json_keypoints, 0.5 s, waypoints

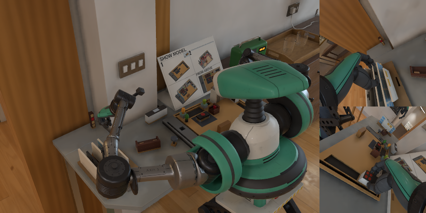R 492 -460 67, 1 2 -100, 4 100 2, 25, tips 16 27 124, 23 67 125, 7 67 125, -10 42 56, -22 42 51. L 524 280 204, 0 0 -100, -98 -18 0, 42, tips 15 -18 124, 24 -75 125, 6 -75 125, -10 -40 66, -21 -39 60. Base. Camera -404 777 1070, 63 -50 -59, -63 -77 -1
{"right": {"points": [490.9, -462.1, 186.5, 490.9, -482.4, 66.1, 492.6, -437.2, 67.0], "thumb": [15.5, 26.8, 124.5], "index": [23.5, 67.3, 125.2], "middle": [6.7, 66.8, 125.2], "ring": [-9.8, 42.1, 55.9], "little": [-21.8, 41.7, 51.1]}, "left": {"points": [524.7, 280.1, 323.8, 493.9, 274.1, 203.9, 554.6, 285.4, 203.7], "thumb": [15.0, -18.5, 124.3], "index": [23.8, -75.0, 125.2], "middle": [6.3, -75.5, 125.5], "ring": [-9.7, -39.9, 65.9], "little": [-21.4, -38.9, 59.7]}, "base": [0.0, 0.0, 0.000]}

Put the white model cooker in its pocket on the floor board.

{"right": {"points": [492.0, -462.0, 185.0, 492.4, -482.6, 64.8, 494.2, -438.8, 65.3], "thumb": [15.6, 25.7, 124.5], "index": [23.6, 68.3, 125.2], "middle": [6.5, 67.9, 125.2], "ring": [-9.8, 41.3, 55.9], "little": [-21.2, 41.2, 51.5]}, "left": {"points": [524.7, 280.6, 323.7, 493.9, 274.6, 203.9, 554.6, 285.8, 203.6], "thumb": [15.0, -18.6, 124.3], "ring": [-9.8, -39.9, 66.0], "little": [-21.2, -38.9, 59.7]}, "base": [0.0, 0.1, 0.000]}
